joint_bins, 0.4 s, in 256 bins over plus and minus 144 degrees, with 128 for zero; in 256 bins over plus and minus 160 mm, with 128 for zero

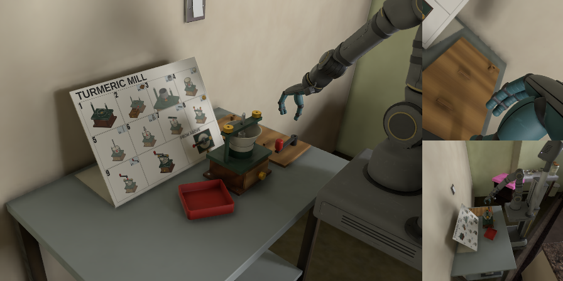R joints 12 -1 -6 140 46 8 -53, 414 -84 122, -1 1 -100, 99 -15 -1, 38, tips 13 14 104, 17 65 105, 3 65 105. Torso joints 538. Base. Camera -87 907 640, 55 -67 -50, -76 -65 5

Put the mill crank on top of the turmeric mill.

132 132 125 129 152 135 94 121 128 128 128 128 128 128 128 128 128 128 128 128 128
